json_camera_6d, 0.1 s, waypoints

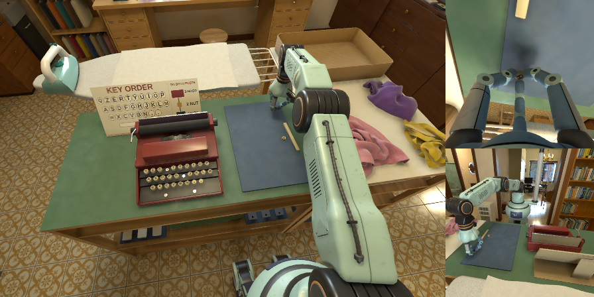R 243 -191 923, 0 56 83, -99 -10 7, 13, tips 0 -14 147, 13 7 147, -13 8 146. Base. Head -8 56. Camera 1515, 0 -56 -83
{"arm": {"position": [0.243, -0.191, 0.923], "rotation": [-0.121, 0.823, -0.556, -0.993, -0.099, 0.069], "gripper": 0.013, "thumb": [0.000, -0.014, 0.147], "index": [0.013, 0.007, 0.147], "middle": [-0.013, 0.008, 0.146]}, "base": [0.000, 0.000, 0.000], "head": [-0.138, 0.980]}

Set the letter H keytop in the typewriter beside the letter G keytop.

{"arm": {"position": [0.233, -0.211, 0.876], "rotation": [-0.125, 0.821, -0.557, -0.992, -0.102, 0.072], "gripper": 0.000, "thumb": [0.000, -0.012, 0.146], "index": [0.010, 0.006, 0.146], "middle": [-0.011, 0.006, 0.145]}, "base": [-0.001, 0.000, 0.000], "head": [-0.138, 0.978]}
